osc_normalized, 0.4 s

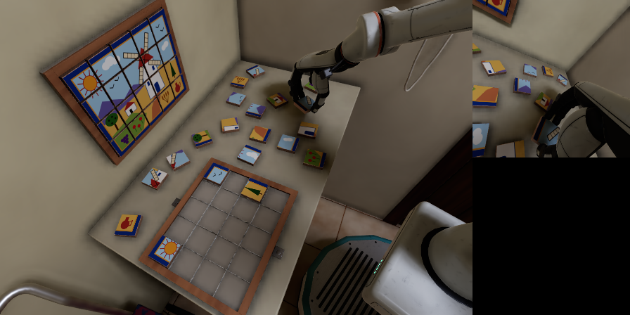R 585 -158 904, 1 0 -100, 97 -25 1, 49, tips 21 30 176, 34 101 178, 9 101 178, -14 60 79, -31 59 72. Base. Camera 291 413 1437, 46 -39 -79, -72 -69 -8

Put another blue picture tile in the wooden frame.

[0.005, 0.198, 0.005, 0.005, -0.003, -0.107, 0.49, 0.000, 0.000, 0.000, 0.000, 0.000, 0.000, 0.000, 0.000, 0.000, 0.001, 0.009, -0.004, 0.000, 0.000, 0.000, 0.000, 0.000, 0.000]
